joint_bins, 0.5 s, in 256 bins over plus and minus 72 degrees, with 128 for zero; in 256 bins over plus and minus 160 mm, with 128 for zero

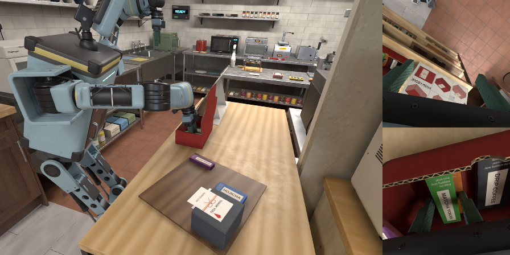R joints 113 6 -108 83 -100 76 -80, 534 -5 35, 24 -10 -96, 34 94 -1, 44. L joints 25 132 24 104 139 -102 27, 324 372 429, 0 0 -100, 0 100 0, 110. Torso joints 458. Base. Camera 461 -920 559, 6 88 -47, 100 -4 4

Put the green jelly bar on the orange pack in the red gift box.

132 136 130 135 130 130 125 103 128 128 128 128 128 128 128 255 128 128 128 128
